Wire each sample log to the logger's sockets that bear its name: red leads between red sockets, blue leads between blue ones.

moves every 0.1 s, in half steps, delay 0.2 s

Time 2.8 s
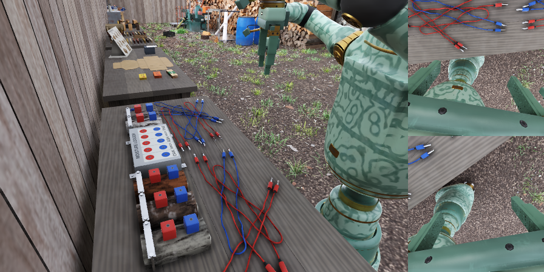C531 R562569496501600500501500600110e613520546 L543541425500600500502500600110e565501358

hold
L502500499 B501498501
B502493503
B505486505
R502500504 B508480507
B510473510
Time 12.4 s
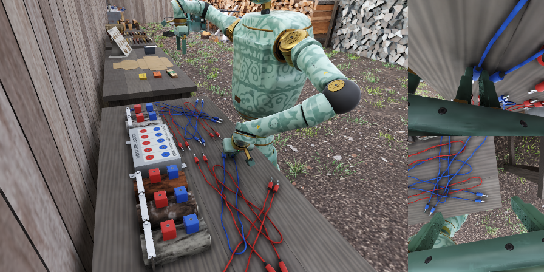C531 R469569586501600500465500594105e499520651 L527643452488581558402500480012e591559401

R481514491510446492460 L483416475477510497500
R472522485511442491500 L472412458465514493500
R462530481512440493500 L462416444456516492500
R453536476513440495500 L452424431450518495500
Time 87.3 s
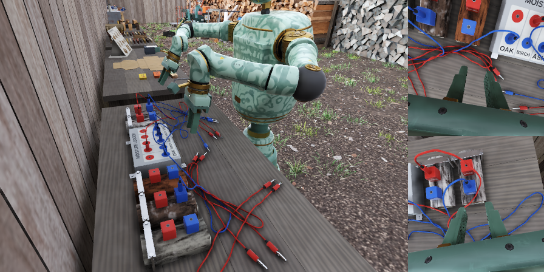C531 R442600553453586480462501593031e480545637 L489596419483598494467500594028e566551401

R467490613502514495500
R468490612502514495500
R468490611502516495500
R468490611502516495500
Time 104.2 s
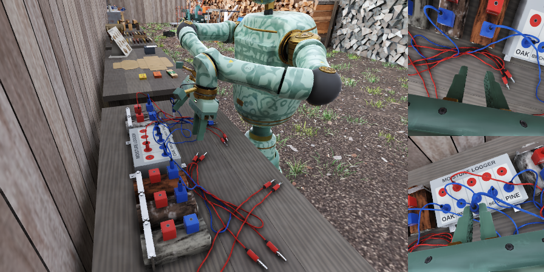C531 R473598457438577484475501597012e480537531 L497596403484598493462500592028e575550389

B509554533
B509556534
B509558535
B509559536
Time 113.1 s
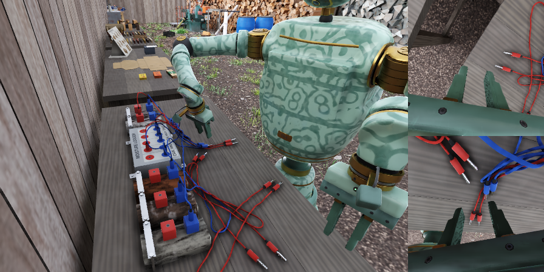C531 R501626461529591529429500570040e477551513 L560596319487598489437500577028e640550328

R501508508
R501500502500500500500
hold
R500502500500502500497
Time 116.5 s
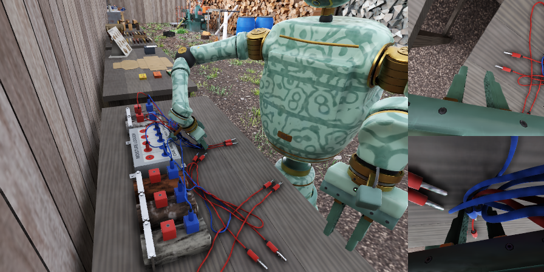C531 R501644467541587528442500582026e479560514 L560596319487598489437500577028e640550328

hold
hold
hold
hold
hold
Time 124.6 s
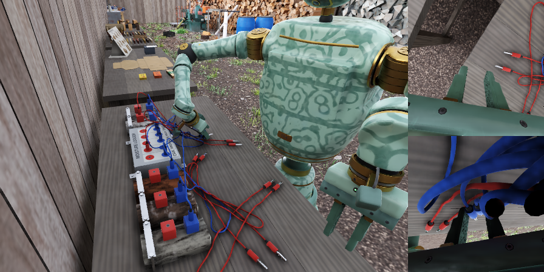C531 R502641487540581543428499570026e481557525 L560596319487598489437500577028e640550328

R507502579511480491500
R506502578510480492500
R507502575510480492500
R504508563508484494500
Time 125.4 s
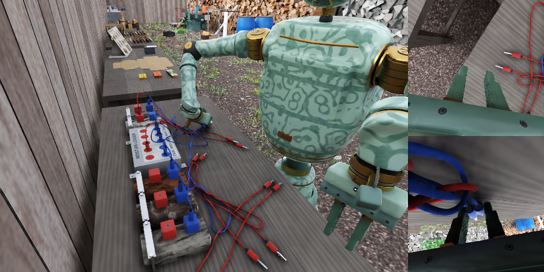C531 R504644514535571561413500550026e486557536 L560596319487598489437500577028e640550328

hold
R502504506500500500500
R502502504
R502490504
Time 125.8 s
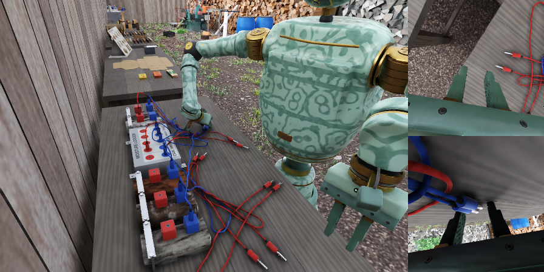C531 R504644516535570563412500548036e487558536 L560596319487598489437500577028e640550328

R500474500
R490462480504500498500
R480460461507500495497
R475466450508500494500
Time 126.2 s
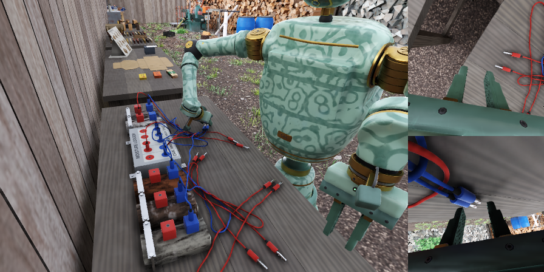C531 R504640515535569563412500548036e486556537 L560596319487598489437500577028e639550328

R476476453507500497500
R486486471506500498500
hold
hold
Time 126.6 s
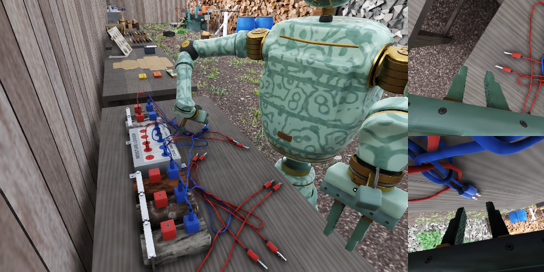C531 R499634507537564567412500548033e482555528 L560596319487598489437500577028e639550328

hold
R510506520500486500493
R523512540500472500483
R531518554500462500500
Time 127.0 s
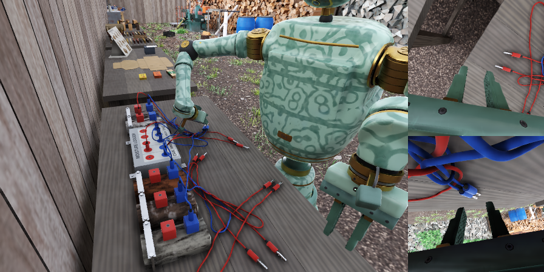C531 R500635508534564569411500545028e482555528 L560596319487598489437500577028e640550328

R533520558500460500500
R525524546500468500500
R516526528500482500500
R507526517500492500500
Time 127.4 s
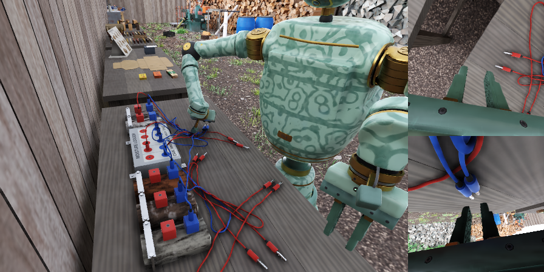C531 R506639519516564575402500520016e485558533 L560596319487598489437500577028e640550328

R501522508500498500497
R502514504
R501504502500500500487
R500500500
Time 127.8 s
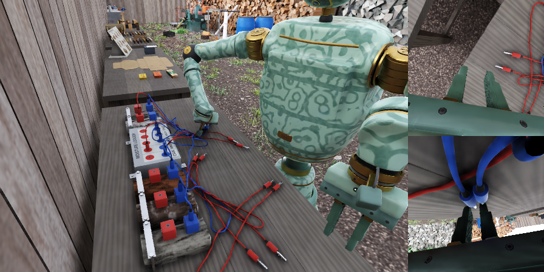C531 R507644521513564575401500517013e485561533 L560596319487598489437500577028e640550328

hold
hold
hold
R506498500
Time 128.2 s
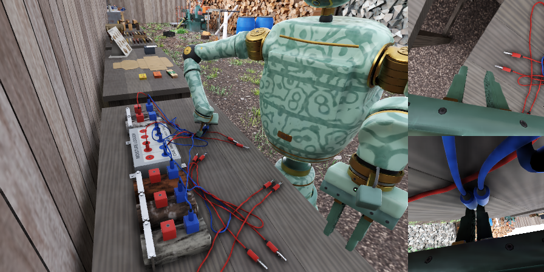C531 R507644521513564575401500517005e485561532 L560596319487598489437500577028e640550328

R514498498
R520498496
R522498495
R520498496
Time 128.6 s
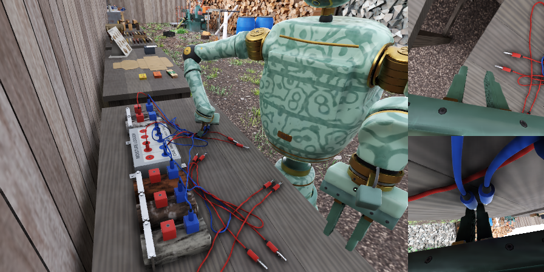C531 R509644521513564575401500517005e485561532 L560596319487598489437500577028e640550328

R516500498500500500510
R511500500500500500509
hold
hold
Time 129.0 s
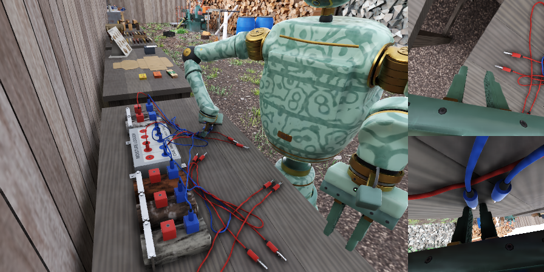C531 R512643520513564576401500517014e485562531 L560596319487598489437500577028e640550328

R500496500500500500503
R500482494
R497466482500500500508
R491462447
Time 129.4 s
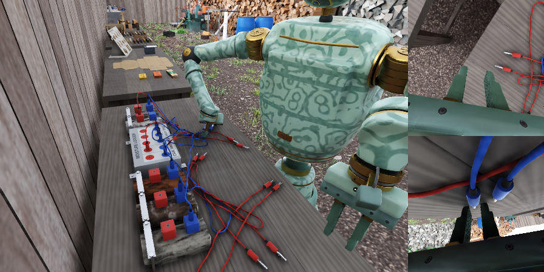C531 R512642519513564576401500517017e485561531 L560596319487598489437500577028e640550328

R487466417500500500505
R484472409
R487476421
R494486455
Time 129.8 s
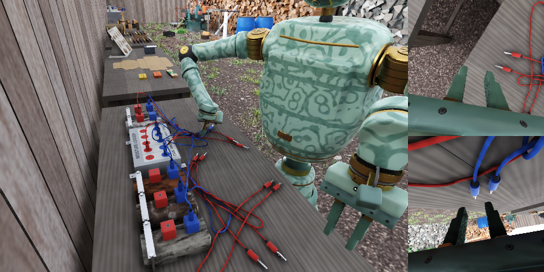C531 R510635505513564576401500516030e480559519 L560596319487598489437500577028e640550328

hold
hold
hold
R500500500
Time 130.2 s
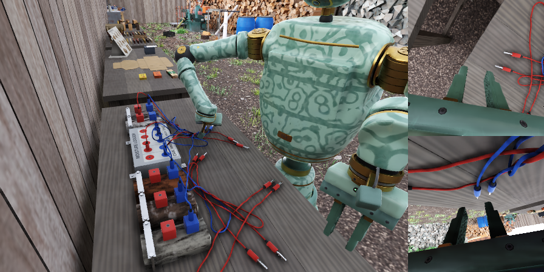C531 R509633500513564576401500517030e478558514 L560596319487598489437500577028e639550328

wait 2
R498500501
hold
R500500500
hold
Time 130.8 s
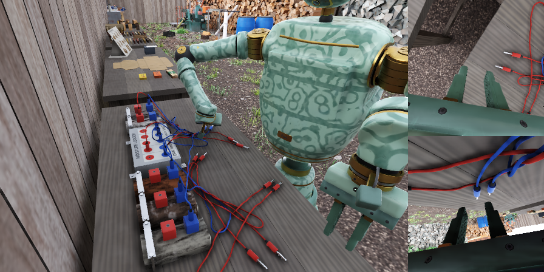C531 R509633499513564576401500517030e478558514 L560596319487598489437500577028e640550328

hold
R502514521500512500493
R503528540498522501489
R503536544498522501500
R503538533500518500500
R503532518
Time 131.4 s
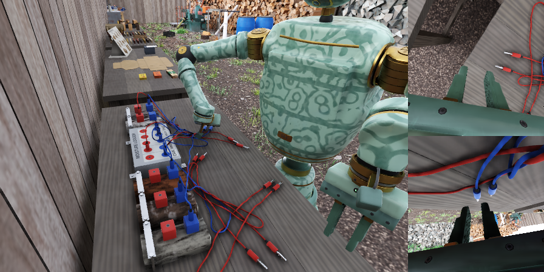C531 R509637504520565574404500526019e481560521 L560596319487598489437500577028e640550328

R501524508
R502514504
hold
hold
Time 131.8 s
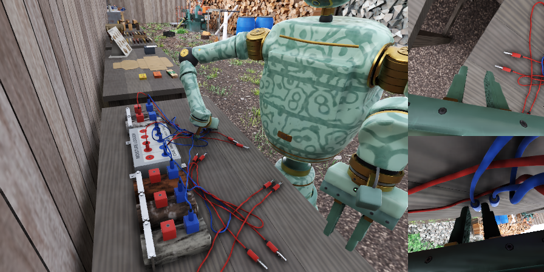C531 R509644508524564573405500532019e482563523 L560596319487598489437500577028e640550328

R500498500500500500481
hold
hold
hold
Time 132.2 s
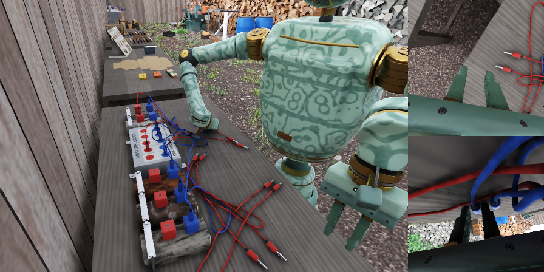C531 R509644508524564573405500532013e482563523 L560596319487598489437500577028e640550328

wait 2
R506494508
R511486521
R518482544
R527482565
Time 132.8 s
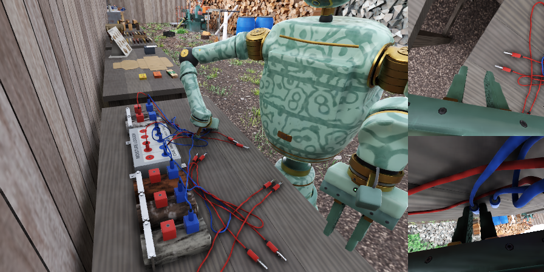C531 R510642510524564573405500532012e482562525 L560596319487598489437500577028e640550328

R533488580
R538490586
R538492586
R535492585
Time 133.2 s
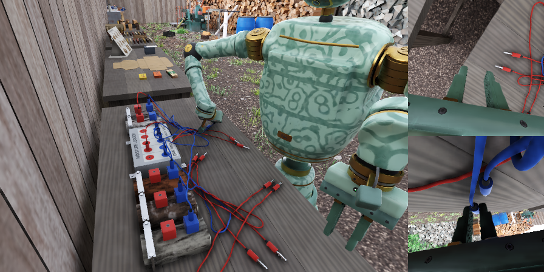C531 R517640525525565572405500532012e488558539 L560596319487598489437500577028e640550328

R527494567
R518494544
R502492504
R485488463
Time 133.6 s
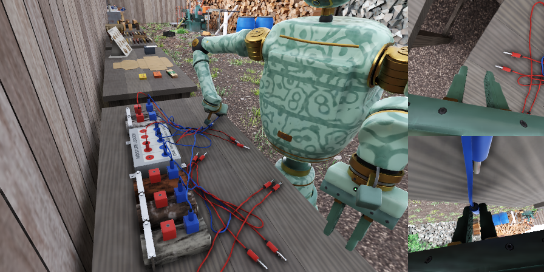C531 R523638539525565572405500532012e496553551 L560596319487598489437500577028e640550328

R470482426
R462474408
R466462412
R476452426496502502500
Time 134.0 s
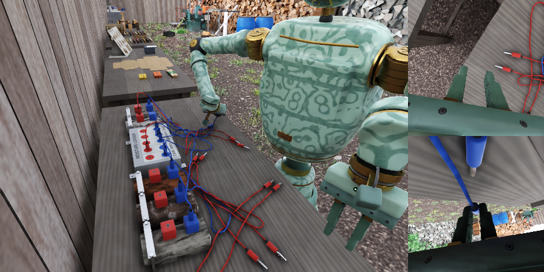C531 R517635526524564573405500532012e490556543 L560596319487598489437500577028e640550328

R490438433483504507500
R500428431472508510500
R505430418464510513500
R510440403460510514500
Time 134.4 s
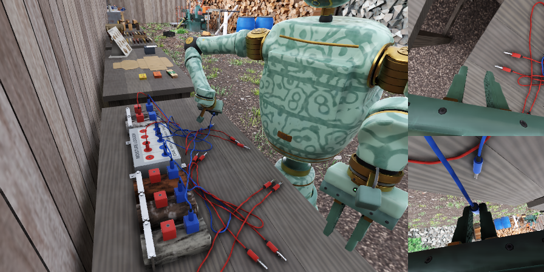C531 R514622511523573564406500534012e487551540 L560596319487598489437500577028e639550328

R511452390461508516500
R508460384463510515500
R510466381467510514500
R511470381467508514500
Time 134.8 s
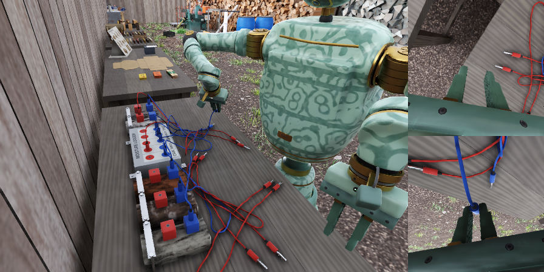C531 R516611489517589541409499540012e484546534 L560596319487598489437500577028e640550328

R516474381467506514500
R516476381469508513500
R514478377469508513500
R514480375469508515500
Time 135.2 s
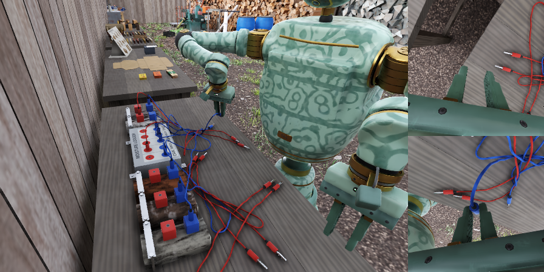C531 R518606465509597520411499545012e477544516 L560596319487598489437500577028e639550328

R516482377469506515500
R516482377469506515500
R516484377469508515500
R516486377470508517500
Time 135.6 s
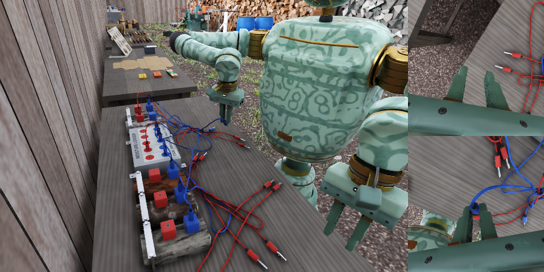C531 R521602439499600500413499550012e476541495 L560596319487598489437500577028e639550328

R516488377468506517500e519506405
R519488378466508518500e527510407
R519490378465508521500e531510407
R519492378464508523500e536508409
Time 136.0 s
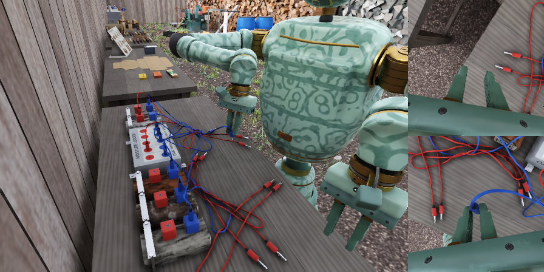C531 R525600414487597480416500555012e479541475 L560596319487598489437500577028e640550328

R520492379459510528500e545512410
R521492388458510528500
R520496412465508525500
R515498437476504516500
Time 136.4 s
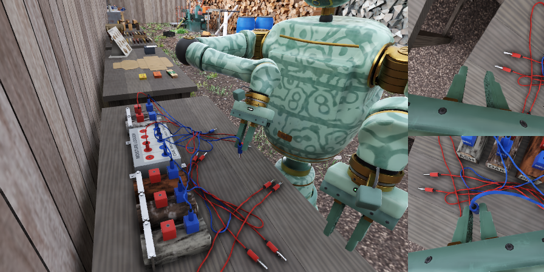C531 R528598389467585458421500561012e489543456 L560596319487598489437500577028e640550328

R508498466486502508500
hold
hold
hold
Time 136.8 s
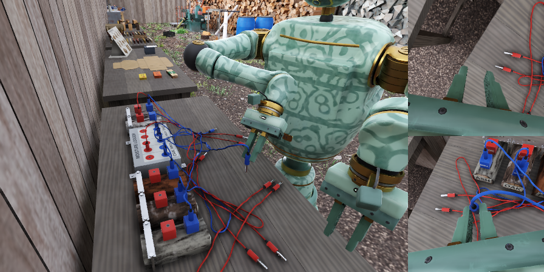C531 R530598380460577449422501563012e493544449 L560596319487598489437500577028e640550328

hold
hold
hold
hold
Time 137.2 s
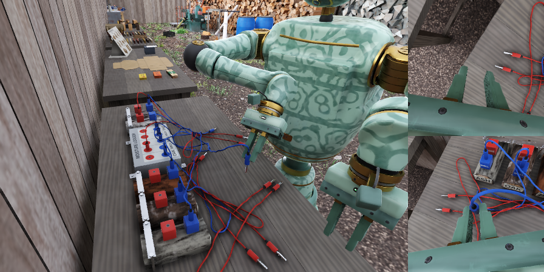C531 R531598380460576449422501563012e493544449 L560596319487598489437500577028e640550328

B499497497
B498488488
B495477476
B493466465
